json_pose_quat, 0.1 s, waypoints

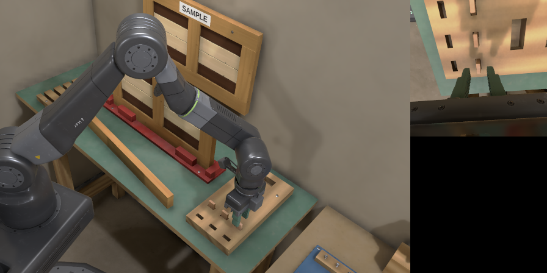R 285 -520 73, 0 0 -100, 95 -33 0, 28. Base. Camera -413 -644 973, 70 25 -66, 40 -91 8
{"arm": {"position": [0.285, -0.520, 0.073], "rotation": [0.000, -0.814, -0.580, 0.000], "gripper": 0.028}, "base": [0.000, 0.000, 0.000]}

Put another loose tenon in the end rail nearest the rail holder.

{"arm": {"position": [0.285, -0.521, 0.049], "rotation": [0.002, -0.815, -0.579, 0.000], "gripper": 0.000}}
